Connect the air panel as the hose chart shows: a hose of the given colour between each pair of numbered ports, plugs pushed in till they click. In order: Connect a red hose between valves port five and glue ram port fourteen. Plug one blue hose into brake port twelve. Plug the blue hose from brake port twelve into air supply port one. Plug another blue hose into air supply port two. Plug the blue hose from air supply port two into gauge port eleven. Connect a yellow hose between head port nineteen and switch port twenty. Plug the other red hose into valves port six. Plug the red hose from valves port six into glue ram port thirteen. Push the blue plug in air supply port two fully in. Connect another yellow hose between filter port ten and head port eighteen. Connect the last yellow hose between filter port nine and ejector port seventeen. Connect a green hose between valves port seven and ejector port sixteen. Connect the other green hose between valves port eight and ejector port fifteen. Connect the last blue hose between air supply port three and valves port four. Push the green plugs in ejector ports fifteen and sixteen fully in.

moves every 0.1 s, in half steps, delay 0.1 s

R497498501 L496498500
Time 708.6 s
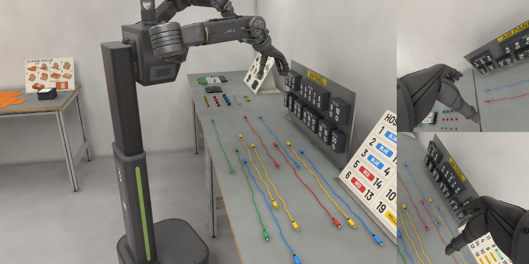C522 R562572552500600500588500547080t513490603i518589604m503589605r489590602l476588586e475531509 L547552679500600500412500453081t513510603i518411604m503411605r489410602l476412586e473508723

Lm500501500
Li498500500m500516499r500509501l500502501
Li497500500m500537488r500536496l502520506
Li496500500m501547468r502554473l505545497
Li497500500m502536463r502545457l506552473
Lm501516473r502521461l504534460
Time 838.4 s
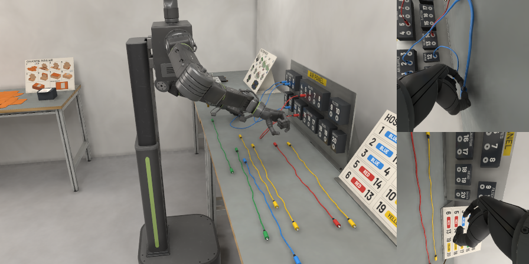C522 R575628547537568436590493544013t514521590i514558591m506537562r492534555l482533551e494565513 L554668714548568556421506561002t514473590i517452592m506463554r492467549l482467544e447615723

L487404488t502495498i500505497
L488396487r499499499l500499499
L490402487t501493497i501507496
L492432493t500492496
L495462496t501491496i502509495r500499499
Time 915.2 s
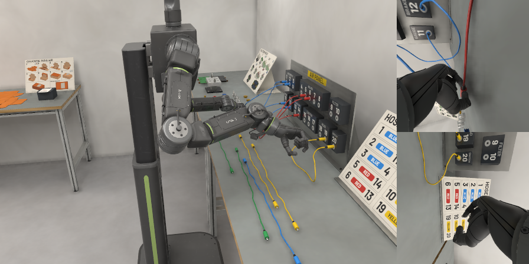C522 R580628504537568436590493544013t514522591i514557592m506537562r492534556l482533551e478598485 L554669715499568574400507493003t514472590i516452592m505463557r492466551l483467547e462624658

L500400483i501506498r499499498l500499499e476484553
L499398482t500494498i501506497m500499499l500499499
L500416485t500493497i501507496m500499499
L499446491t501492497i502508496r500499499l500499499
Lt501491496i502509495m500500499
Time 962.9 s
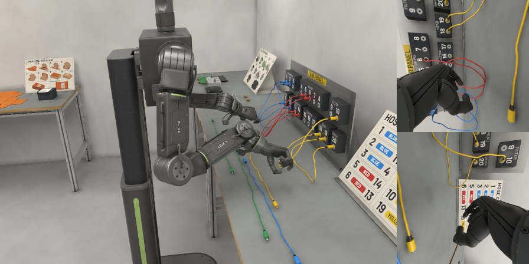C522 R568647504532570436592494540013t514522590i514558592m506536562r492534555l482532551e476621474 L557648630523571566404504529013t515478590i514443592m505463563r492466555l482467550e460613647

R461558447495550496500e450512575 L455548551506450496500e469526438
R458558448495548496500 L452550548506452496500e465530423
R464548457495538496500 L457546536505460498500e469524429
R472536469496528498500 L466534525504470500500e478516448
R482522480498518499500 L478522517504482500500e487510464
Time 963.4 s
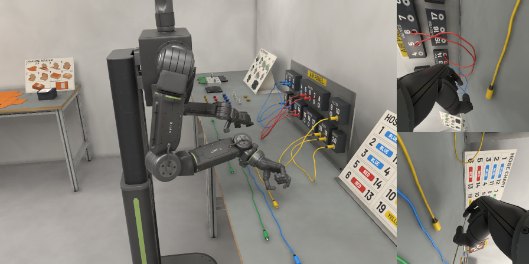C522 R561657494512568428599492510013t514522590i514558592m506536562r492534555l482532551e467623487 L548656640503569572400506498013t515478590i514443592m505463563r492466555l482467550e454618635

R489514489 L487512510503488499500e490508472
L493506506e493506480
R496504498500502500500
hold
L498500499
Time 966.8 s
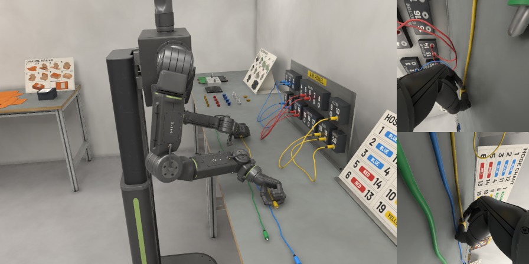C522 R559670493511568427599492508004t513526591i515549592m505536563r492534556l482533550e468623486 L546670641494568573401507485004t513474591i515450592m506463563r492466555l482467550e456622625

Rt502506497i501493496m500500497r500500497l500500498 Lt502497497i501505496m500500498r500500498l500500498
Rt502509496i502491495 Lt502493496i502507495m500500497
R500500500m500500497l501500498 Lr500500498l501500498
R500494500m500500497r500500498l501501498 L499496497t501492497i501508496m500500497r500500498l501500498
R499486502r500500498 L500488496t501492497m500500497r500500498
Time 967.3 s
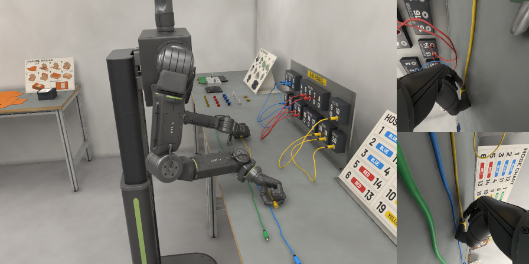C522 R559671493511568427599492508003t513526590i516548591m505536560r492534553l482533548e468623486 L547671641494568573401507485003t514473589i516452591m506463560r492466554l482467549e456622625

R500470506t502507497i501492496m500500497r500500498l500500498 L499470493r500500498l500500498
R498450510t501505499i500495498r500500498l500500498 L500450489t501495498i501506498m500500497r500500498l500500498
R497424514t501504499i500496498m500500497r500500498 L500424485t501497499i501504499r500500498e488502478
R496404516l500500498 L500404483m500500498r500500498l500500498e486504460
R495396517t501505498i500495497m500501498r500501499l500501499 L500396483t501496499i501504498m500499498r500499498l500499498e489506459
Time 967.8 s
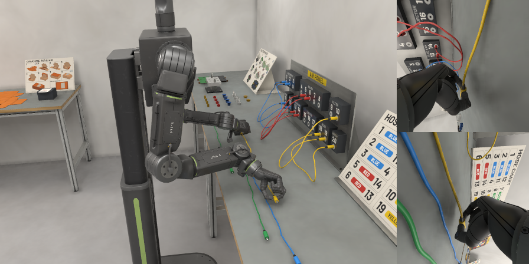C522 R559666494511568427599492508003t514527590i516548592m506536556r492534550l482534545e467623486 L547666640494568573401507485003t514473590i515452592m506463556r492466551l482467546e455622624

R496404516t501506498i501494497r500501499l500501499e487502531 L500402485t501495498i501505497e495506459
R496432509t501507497i501493496m500501499r500501499l500501499e487504536 L497430490t501494498i501506497r500499499e498506469
R498462506t501508497r499501498 Lt501493497m500500499r500499499l500499499
R497484501t501509496i501492495 L498484499t500492497i501507496
Rt501508497i501492496m500500499 Lt500495498i500505497m500500499r500499499
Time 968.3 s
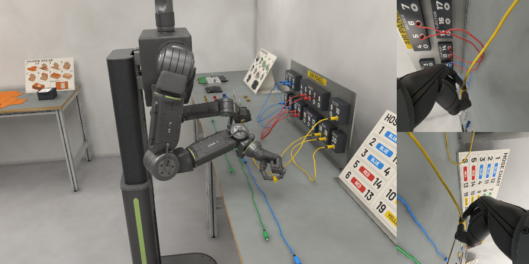C522 R558648497511568428599492508003t514526590i515548592m506538554r492535549l482535543e465623490 L547648637494568573401506485004t514473590i516452592m506462554r492465548l482466544e454623617

Rt501505498i501495497r500501499 Lt500497499i500504498
Rt501504498i501496498r500501500 Lm500500501
Rm500500501 Lr500500501l500500501
Rr500500501l500499501
Rm500500502
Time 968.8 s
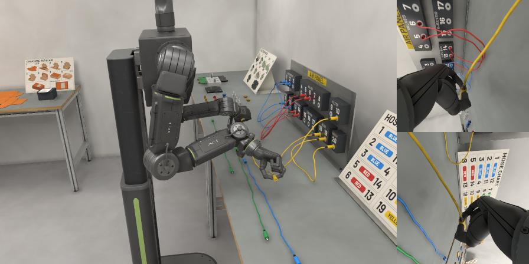C522 R558647497511568427599492508003t514526590i515548592m506538553r491536547l482535543e465623491 L547647637493568573401507485004t514474590i515452592m506462554r492464548l482465543e454623617

hold
hold
R499498502
R503494508500494500500 L504498495500506500500
R508488518500486500500 L509496489499514502500
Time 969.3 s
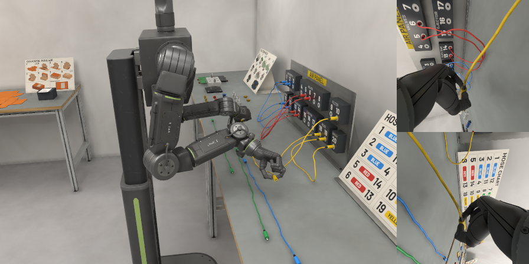C522 R558647497511568427599492508003t514526590i516548592m506538555r491536548l482534544e465623491 L547647637493568573401507485004t514474590i515452592m506462554r492464548l482465544e454623617

R519478534501474503500 L520492478497526501500
R526468547501464503500 L527490470497538503500
R532462559503456503500 L534488464497544503500
R535458562503452503500t500504499i501495498 L537488461497550503500
R535458562503450503500t500505498i501494497m500500499 L540488460495550502500t500495498i501505497
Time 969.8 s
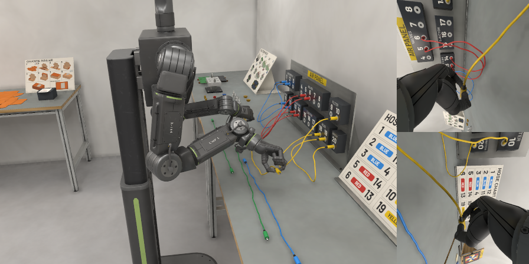C522 R563643504523568430597494525003t514526590i516548592m506538555r491536548l482534544e468624489 L551646633505569573400505503004t514474590i515452592m506462554r492464548l482465544e454622621

R536456565503450503500t500506498r500500499l500501499e539502488 L540486460495552502500t500494498i501506497m500500499r499500499l500500499
R535456562503450503500t500507497i501493496e540502497 L540486460495552502500t501493497
R536456565505450504500t501508497m500500499e547502496 L538486459495552502500i501508496
R536456565505450504500t501509496i502491495 L539486462495552502500t501492496i502508495
R536456565505450504500 L539488462494552504500r500499499
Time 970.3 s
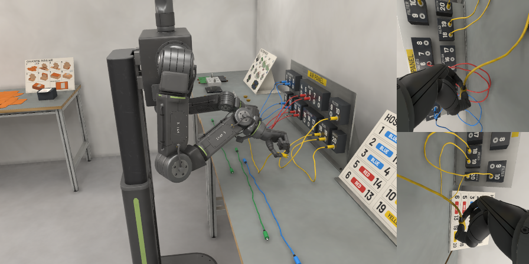C522 R570635516540570441585496553003t514526590i515548592m506538554r492536547l481535543e476624487 L560644625526570566406504533003t514473590i515452592m506462553r491464548l481465543e458620632

R537456563503450503500 L541488463494552504500
R539456563503450503500i500492495 L542488461494552504500t501492497
R540454562503450503500 L540486460495552502500
R539454563505450504500e596476470 L540486460495552502500
R537454563505448504500 L541486463495552502500
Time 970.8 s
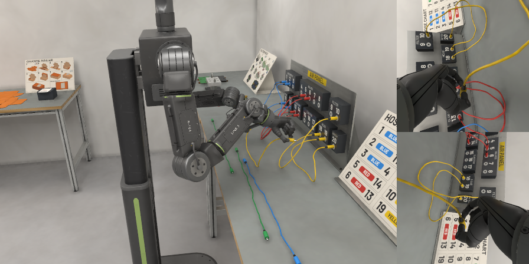C522 R579626530556572460560497580003t513527590i517547592m506538553r492536547l481535543e491623483 L569642616546573550425503566003t513473590i517452592m506462553r491464547l481465543e467615646

R540454562505448504500 L541486463494552504500
R540456562505448504500 L543486464494552504500
R542456562505450504500 L543486464494552504500
R544458561505452504500 L549488466494550504500
R550464564505452504500 L557494471494548504500
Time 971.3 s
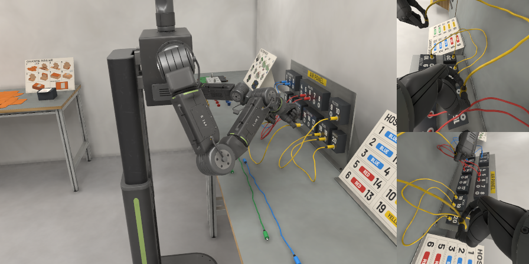C522 R587618544564575483530496595002t513527590i517547592m506538553r492536547l481535543e509617480 L578640608559576529452503588003t513473590i517453592m506462553r491464547l481465543e481606657

R564480565503456503500 L577508482495544502500
R580496567503460503500 L599522491495540502500
R593510568503466503500 L617534500495536502500
R599518564503470503500e576456561 L625536506497530501500
R593518558504478502500t503508496 L615532508498522499500t503492497
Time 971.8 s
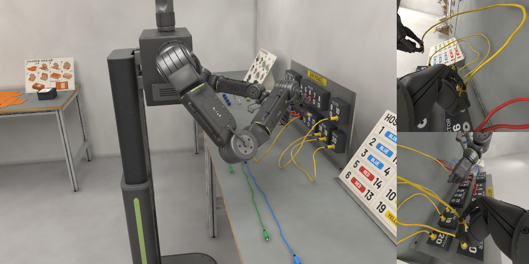C522 R601615558564577503501495600002t513527590i517547592m506538553r492536547l481535543e526609485 L594643604562578508480505598003t513473590i517453591m506462553r491464547l481465543e500597658

R581516546504484502500 L597526505498516499500
R556510532 L566518501
R536506519e529474525 L539512499
R520502510e519480512 L522506498
R511500505 L512504498t502493497i500506497
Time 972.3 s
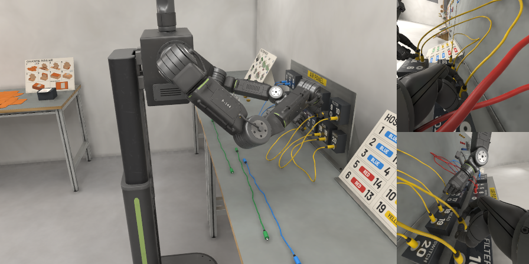C522 R616618567562577511490494599003t514527590i517547592m506538553r492536547l481535543e537602494 L613649605562578500491507599003t514473590i517453591m506462553r491464547l481465543e516597647

R506500502t502506498i500494497r500501499 Lt501496498i499504498
Rt501504499i499496498r500501500 L503500499t501497499i499503499
R500500500t502504499m500500501r500500501 Lm500500501r500501501
Rl501499501 Ll501500501
hold
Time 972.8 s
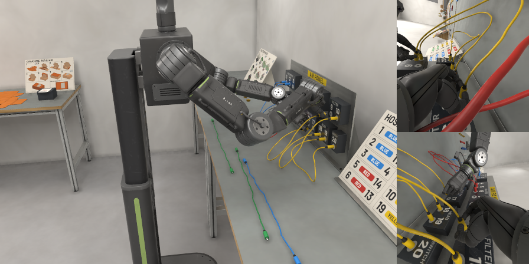C522 R618619568562577511490494599003t515526591i515547592m506538553r492536547l481535543e538600495 L615649605563578500491506599004t515473590i515452592m506462553r491464547l481465543e517597645

hold
hold
hold
R497498497 L496496498
hold
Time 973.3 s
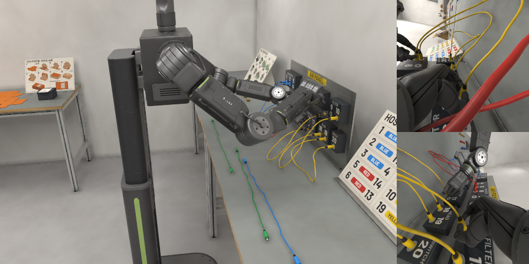C522 R618619568562577511490494599003t515526591i515547592m506538554r492536548l482534544e538600495 L615649605563578500491506599004t515474590i515452592m506462554r491465548l482465544e517597645

hold
Rt500505498m500500501
R496498498
hold
hold
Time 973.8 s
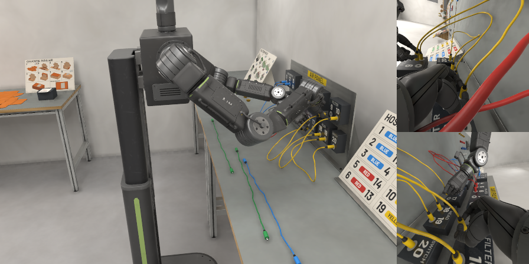C522 R618619568562577511490494599003t515526591i515547592m506537555r492536548l482534544e538600495 L614649605563578500491506599004t515474590i515452592m506462554r491465548l482465544e517596645

R509500499499492502500 L507496499500504500500
R519502501498486504500 L514494497500508500500
R523502503498486504500 L519494497
R519502501501490503500 L516496498
R513500499t499505498 L512496498
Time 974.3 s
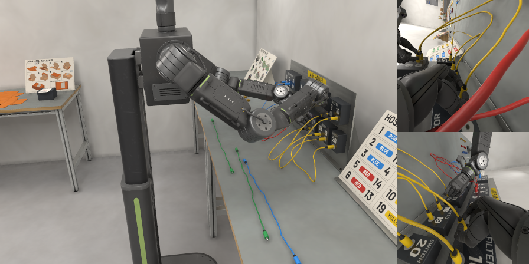C522 R620619569560578514485494599003t515526591i515547592m506538555r492536548l482534544e540598496 L617649605563578498494507600004t515474590i515452592m506462554r491465548l482465544e519596643

R509496499 L509496499t500496498
R504496500 Li501504498
Lt500495498i501505498
Rt499506497i501495497m500500499 Lt499494497i501506497l500500499
Rt499507497i501494497r500500499 Lt499493497m500500499r500499499
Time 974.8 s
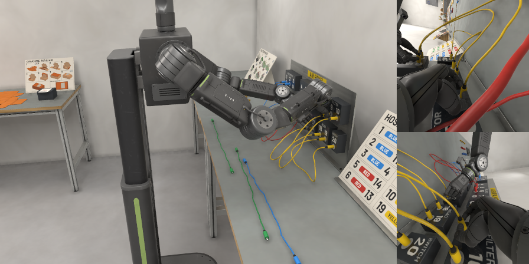C522 R622619569560579516483493598003t515526591i515547592m506538555r492536548l482534544e542596498 L618648605563578498495507600004t515474590i516452592m506462554r491465548l482465544e521596641

Ri501493496l500501499 Li501507496
Rt499509496m500500499 Lt500491496i502508495
Rt500512494i502490494 Lt500489495i502510494
Rt501518490i504484489 Lt501483491i503515490
Rt501522487i504481486 Lt502479488i504518487
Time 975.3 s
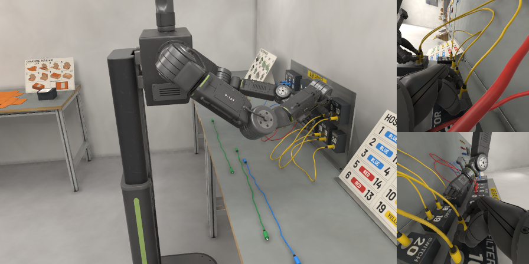C522 R622619569560578516483493598003t515526590i516547592m506538553r492536547l482535543e542596498 L618648605563578498495507600003t515473590i516452592m506462553r491464547l482465543e521595641

Lt502478487i504519486
Rt501523486i504481485
hold
R500498500
R500496500 L500500500
R503492499 L502500501
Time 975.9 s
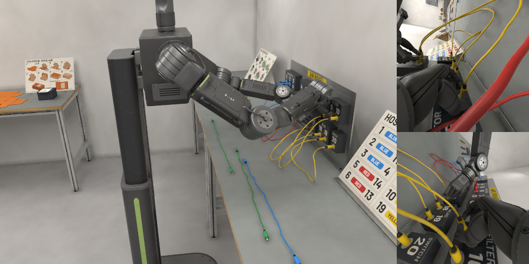C522 R622619569560579516483493598003t515526591i516547592m506538553r492536547l482535543e542596498 L618648605563578498495507600003t515473591i516452592m506462553r491464547l482465543e521595641

R504492500 L504500502
R509492499 L507500503
R511496500 L509500504
R512496498 L511500505
R513498499 L514500503
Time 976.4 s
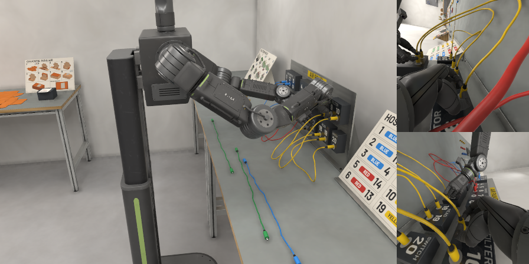C522 R622618569560579516483493598003t515527591i516547592m506538553r492536547l482535543e542595498 L619649605563578498495507600003t515473591i516452592m506462553r491464547l482465543e522595640

R516498498 L516500504
R518498499 L516500504
R518498499 L517498505
R520500499 L517498505
R518500499 L517498505
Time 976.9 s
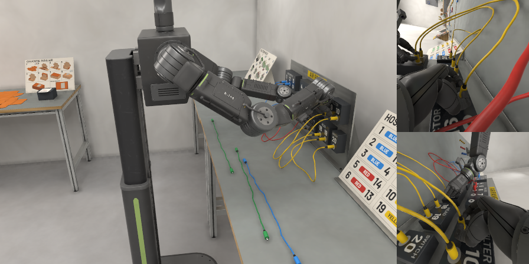C522 R623618568560579516483493598002t515527591i516547592m506538553r492536547l482535543e543594499 L620649605563578498495507600002t515472590i516452592m506462553r491464547l482465543e524595638

R518500499 Li504520485
R516500498 L514498503
R509500499t502522486 L506498500
R502500501 L500498500
R500500500 L498498499
